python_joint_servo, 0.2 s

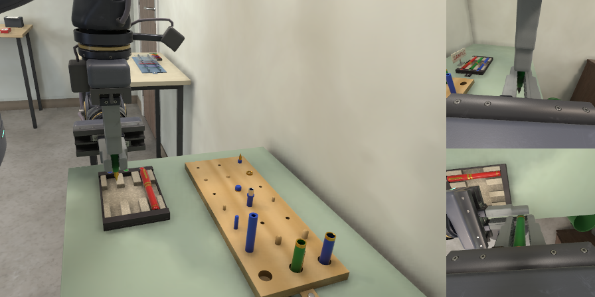R joints -1 18 7 121 -30 48 30, 370 -194 168, 0 0 -100, -1 -100 0, 22. L joints -15 73 5 106 106 65 -1, 370 -197 136, 0 -100 0, -100 0 0, 10. Torso joints 543. Base. Camera 347 -657 374, 35 83 -43, 93 -36 6
right.servo_j([-0.024, 0.319, 0.119, 2.109, -0.525, 0.834, 0.523])
right.gripper.move(0.022)
left.servo_j([-0.260, 1.270, 0.087, 1.858, 1.856, 1.136, -0.014])
left.gripper.move(0.010)
torso.move(0.543)
base.move(0.000, 0.000, 0.000)

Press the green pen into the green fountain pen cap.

right.servo_j([-0.013, 0.327, 0.129, 2.113, -0.536, 0.824, 0.533])
left.gripper.move(0.000)
